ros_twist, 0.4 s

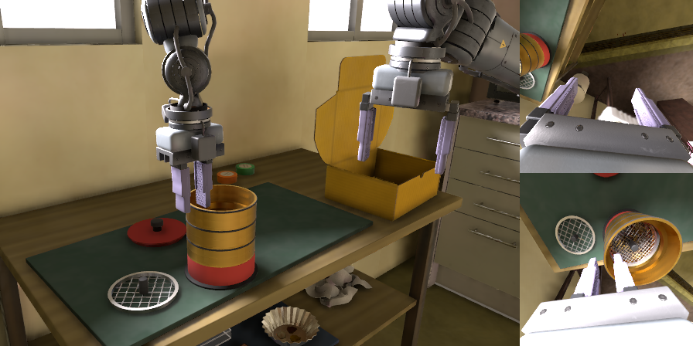R 465 -331 159, 2 4 -100, -93 37 0, 28. L 391 -29 265, 0 0 -100, 0 100 0, 94. Camera 1025 59 444, -85 -41 -33, -45 89 3

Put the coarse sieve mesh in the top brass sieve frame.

right_twist: {linear: {x: 0.065, y: -0.047, z: 0.059}, angular: {x: 0.19, y: -0.07, z: 0.17}}
right_gripper: {position: 0.042}
left_twist: {linear: {x: 0.000, y: 0.000, z: 0.000}, angular: {x: 0.00, y: 0.00, z: 0.00}}
left_gripper: {position: 0.094}
